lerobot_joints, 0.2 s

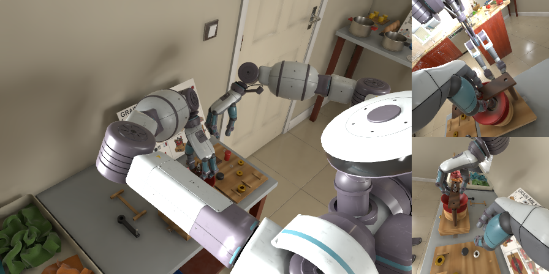R joints 97 63 -82 91 120 -65 -37, 678 -301 1001, -27 14 -95, 47 88 -1, 24, tips 21 36 153, 30 80 155, 6 80 154. L joints 118 11 -112 83 -45 88 62, 597 -84 995, -1 0 -100, 100 0 -1, 35, tips 21 -30 153, 29 -86 154, 6 -86 154. Torso joints 496. Base. Camera -22 675 1992, 47 -59 -65, -72 -69 11
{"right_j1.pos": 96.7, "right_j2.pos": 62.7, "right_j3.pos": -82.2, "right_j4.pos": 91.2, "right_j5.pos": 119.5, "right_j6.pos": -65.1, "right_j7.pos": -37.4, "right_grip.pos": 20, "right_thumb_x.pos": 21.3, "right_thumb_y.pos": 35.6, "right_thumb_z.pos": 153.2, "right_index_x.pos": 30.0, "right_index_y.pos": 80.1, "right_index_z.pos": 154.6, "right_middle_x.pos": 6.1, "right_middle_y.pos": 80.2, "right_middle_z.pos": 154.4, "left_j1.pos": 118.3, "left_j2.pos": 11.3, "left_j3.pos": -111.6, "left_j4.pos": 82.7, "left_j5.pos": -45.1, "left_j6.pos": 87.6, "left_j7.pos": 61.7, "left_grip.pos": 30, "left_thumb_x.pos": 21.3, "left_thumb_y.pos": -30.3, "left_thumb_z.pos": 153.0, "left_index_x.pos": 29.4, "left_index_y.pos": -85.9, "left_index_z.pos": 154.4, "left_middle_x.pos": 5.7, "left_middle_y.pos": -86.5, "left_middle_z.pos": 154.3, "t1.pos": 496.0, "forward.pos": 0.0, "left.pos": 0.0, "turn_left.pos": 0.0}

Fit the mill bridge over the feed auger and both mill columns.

{"right_j1.pos": 96.6, "right_j2.pos": 62.7, "right_j3.pos": -82.2, "right_j4.pos": 91.2, "right_j5.pos": 119.5, "right_j6.pos": -65.1, "right_j7.pos": -37.4, "right_grip.pos": 20, "right_thumb_x.pos": 21.4, "right_thumb_y.pos": 35.7, "right_thumb_z.pos": 153.2, "right_index_x.pos": 30.0, "right_index_y.pos": 80.1, "right_index_z.pos": 154.6, "right_middle_x.pos": 6.0, "right_middle_y.pos": 80.7, "right_middle_z.pos": 154.5, "left_j1.pos": 118.0, "left_j2.pos": 11.2, "left_j3.pos": -111.7, "left_j4.pos": 82.6, "left_j5.pos": -45.4, "left_j6.pos": 87.3, "left_j7.pos": 61.6, "left_grip.pos": 18, "left_thumb_x.pos": 25.4, "left_thumb_y.pos": -67.9, "left_thumb_z.pos": 139.7, "left_index_x.pos": 29.1, "left_index_y.pos": -59.8, "left_index_z.pos": 146.2, "left_middle_x.pos": 6.8, "left_middle_y.pos": -72.6, "left_middle_z.pos": 150.1, "t1.pos": 496.0, "forward.pos": 0.1, "left.pos": 0.0, "turn_left.pos": 0.0}
